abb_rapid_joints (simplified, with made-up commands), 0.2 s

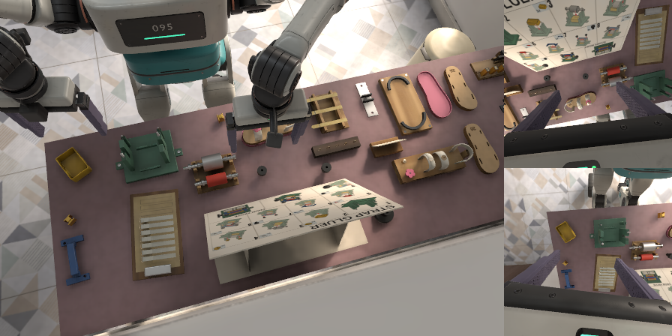R joints 151 40 -121 99 -45 98 -124, 385 -216 282, 0 0 -100, 12 99 0, 122. L joints 143 27 -125 78 -45 96 -141, 473 191 280, 0 0 -100, 0 -100 0, 124. Torso joints 231. Base. Camera 776 85 999, -32 9 -94, 16 99 4
T_ROB_R: MoveAbsJ [151.0,40.3,-120.9,98.7,-45.4,97.6,-124.5], v10, fine, tool0;
T_ROB_R: g_MoveTo 122.1;
T_ROB_L: MoveAbsJ [142.7,26.7,-124.7,77.8,-45.1,95.6,-141.3], v10, fine, tool0;
T_ROB_L: g_MoveTo 124.4;
Set_torso [231.0];
Set_base [0.0,0.0,0.0];

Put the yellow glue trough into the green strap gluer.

T_ROB_R: MoveAbsJ [149.9,43.8,-121.2,102.6,-47.9,96.2,-107.5], v150, fine, tool0;
T_ROB_R: g_MoveTo 90.5;
T_ROB_L: MoveAbsJ [143.0,35.8,-124.0,88.6,-49.7,93.8,-138.8], v300, fine, tool0;
T_ROB_L: g_MoveTo 91.7;
Set_base [-0.1,0.0,0.0];
